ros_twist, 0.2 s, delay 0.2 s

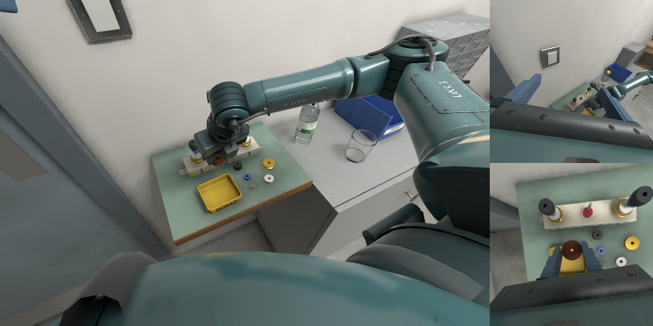R 462 -143 111, 36 5 -93, 12 -99 -1, 37. L 435 91 476, 67 -67 -33, -73 -68 -10, 110. Base. Head -27 49. Camera 99 -36 512, 58 -30 -75, -46 -89 0

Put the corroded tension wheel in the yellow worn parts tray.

right_twist: {linear: {x: -0.051, y: 0.026, z: -0.088}, angular: {x: 0.01, y: 0.02, z: 0.04}}
right_gripper: {position: 0.031}
left_twist: {linear: {x: 0.000, y: 0.000, z: 0.000}, angular: {x: 0.00, y: 0.00, z: 0.00}}
left_gripper: {position: 0.110}
cmd_vel: {linear: {x: 0.000, y: 0.000}, angular: {z: 0.00}}
head: {pan: 0.00, tilt: 0.00}
